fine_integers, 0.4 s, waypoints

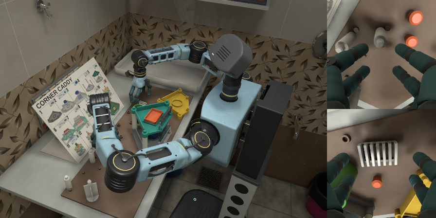R 516 -71 86, 0 0 -100, -2 -100 0, 85, tips 19 -51 131, 19 50 131, -19 50 131, -19 -50 131. L 429 296 100, 0 -1 -100, -65 -76 1, 35, tips 19 26 131, 19 -25 131, -19 -25 131, -19 25 131. Base. Camera -134 835 904, 38 -68 -63, -85 -52 4
51647,-7134,8600,31414,-351,-73,8485,1856,-5065,13082,1857,5040,13129,-1857,5041,13122,-1857,-5032,13131,42863,29630,9987,29412,-10835,-26,3465,1860,2566,13068,1857,-2519,13074,-1857,-2534,13060,-1857,2492,13073,0,0,0

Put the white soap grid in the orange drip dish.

51822,-7595,4950,31400,609,-90,8525,1857,-5086,13079,1857,5077,13124,-1857,5078,13117,-1857,-5069,13126,42903,29781,9809,29525,-10731,14,3465,1860,2570,13065,1857,-2525,13068,-1857,-2541,13054,-1857,2501,13068,-1,-6,2
